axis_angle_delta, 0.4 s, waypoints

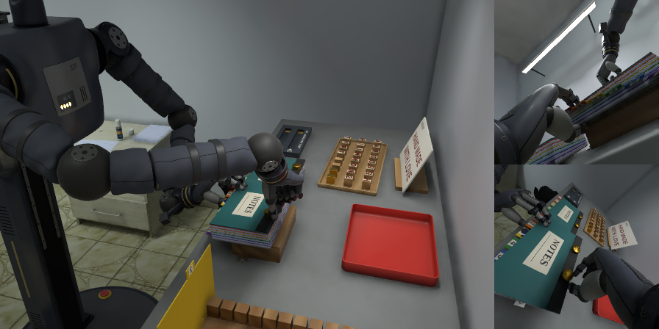R 631 1 889, 3 0 -100, 9 100 0, 6, tips 15 32 124, 16 61 125, 6 44 74, -10 41 66, -22 39 59. L 501 114 847, 99 2 -16, -16 -1 -99, 35, tips 15 -21 124, 24 -71 125, 6 -70 125, -11 -43 55, -22 -42 51. Base. Camera 846 -816 1433, -29 84 -45, 95 32 -2

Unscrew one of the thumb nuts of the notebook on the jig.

right position: -0.2 0.1 1.2; rotation: -0.04 0.91 -0.41 0.6; gripper: 1.4; thumb: 0.4 -0.6 0.0; index: 0.0 0.6 0.0; middle: 0.0 0.0 0.0; ring: 0.0 0.0 0.0; little: 0.1 0.0 -0.1
left position: -0.1 0.0 0.1; rotation: 0.06 1.00 0.00 0.6; gripper: 2.0; thumb: 0.4 -4.6 -2.1; index: -0.2 2.1 -0.6; middle: -0.1 1.8 -0.7; ring: 0.1 0.0 -0.1; little: 0.1 0.0 0.0
base: 0.0 0.0 0.0
